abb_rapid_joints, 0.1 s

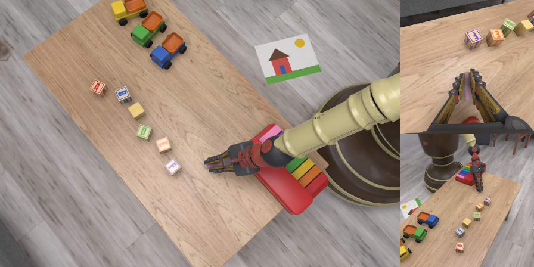R joints -68 35 93 13 -60 13 -121, 350 647 32, 37 41 -83, 88 -45 17, 15. Torso joints 50. Camera 246 801 1129, 19 -17 -97, -66 -75 1
MoveAbsJ [-67.8,35.3,92.7,13.3,-60.3,12.6,-121.2], vmax, fine, tool0;
g_MoveTo 14.7;
Set_torso [50.1];

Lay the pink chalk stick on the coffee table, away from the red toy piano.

MoveAbsJ [-68.0,32.0,92.1,17.0,-59.2,12.8,-122.2], vmax, fine, tool0;
g_MoveTo 8.0;
